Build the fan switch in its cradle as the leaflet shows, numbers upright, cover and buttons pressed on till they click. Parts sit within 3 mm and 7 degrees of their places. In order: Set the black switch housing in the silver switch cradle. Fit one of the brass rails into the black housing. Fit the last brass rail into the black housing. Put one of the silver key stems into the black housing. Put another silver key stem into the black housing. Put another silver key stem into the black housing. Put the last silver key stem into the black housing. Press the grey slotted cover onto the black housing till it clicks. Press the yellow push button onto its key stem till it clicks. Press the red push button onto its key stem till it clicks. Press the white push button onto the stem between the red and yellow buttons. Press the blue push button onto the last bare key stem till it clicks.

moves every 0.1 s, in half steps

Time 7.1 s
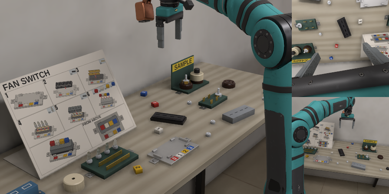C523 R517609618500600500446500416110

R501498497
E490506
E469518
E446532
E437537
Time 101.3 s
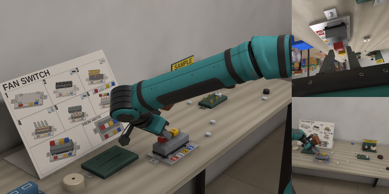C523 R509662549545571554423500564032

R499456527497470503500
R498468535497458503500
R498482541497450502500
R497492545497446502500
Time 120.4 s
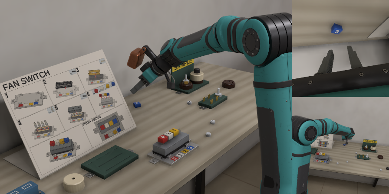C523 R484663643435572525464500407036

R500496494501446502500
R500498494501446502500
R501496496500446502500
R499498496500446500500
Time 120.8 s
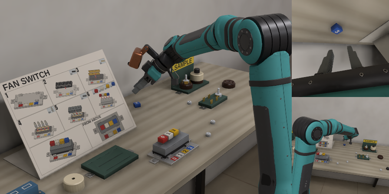C523 R484663643430571509488500401036

R500496496500446500500
R502500494498446500500
R502504494498448500500
R501514494498452502500
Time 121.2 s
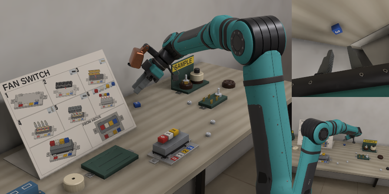C523 R484663642431571487519500402036

R501524496500460502500
R501536496500470500500
R501536496500482500500
R501526496
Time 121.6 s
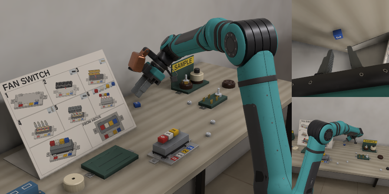C523 R484668642434571474537500407036

hold
hold
R499500497
hold
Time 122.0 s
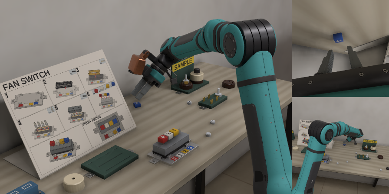C523 R484670642435571473538500408036

hold
hold
R502508496
R502518494500498500500
R502532494
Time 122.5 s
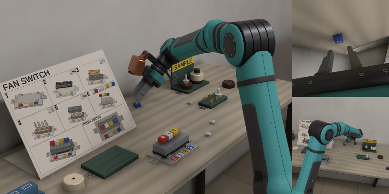C523 R484671642435571473538500408036

R502538496
R502534496
R501524498
R501512498
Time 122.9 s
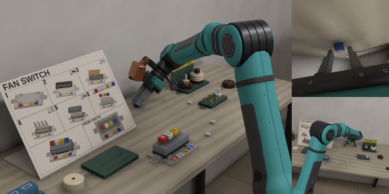C523 R484677642435571472539500408036

hold
R501500498
R502498496502500501464
hold
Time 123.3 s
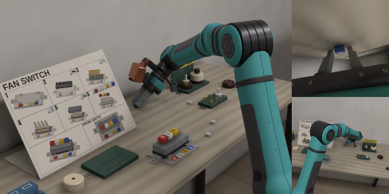C523 R484678642435571472539500408029

hold
hold
R501494498
R501478498
R502456496500502500500
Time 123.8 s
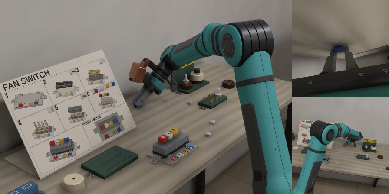C523 R484677642435571473539500408021

R503424493500506500500
R504400484500512500500
R510398472500526500500
R516410459500538500500
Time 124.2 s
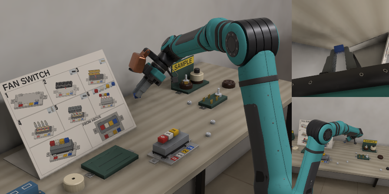C523 R485665640434571476534500406021

R521440448500548500500
R523466444500552500500
R524486442500554500500
R524494441500556500500
